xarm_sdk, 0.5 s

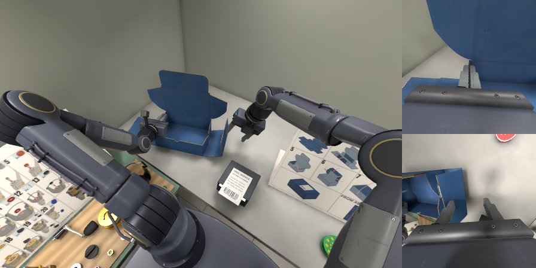R 474 158 107, -9 33 -94, 28 -90 -34, 65. L 414 493 75, 91 29 -30, 30 -95 0, 2. Base. Head 33 52. Camera 34 41 666, 52 33 -79, 54 -84 0
right.set_servo_cartesian([473.5, 158.0, 106.8, -160.2, -0.3, 17.1])
right.set_gripper_position(500)
left.set_servo_cartesian([414.2, 493.2, 75.1, 179.8, -72.5, 17.9])
left.set_gripper_position(17)
base.move(0.0, 0.0, 0.0)
head.move(32.9, 52.0)

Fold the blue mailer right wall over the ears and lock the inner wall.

right.set_servo_cartesian([443.2, 259.5, 114.7, -160.0, -0.3, 17.0])
right.set_gripper_position(502)
left.set_servo_cartesian([415.0, 491.5, 67.8, 179.7, -74.3, 17.6])
left.set_gripper_position(0)
base.move(0.1, -0.1, 0.0)
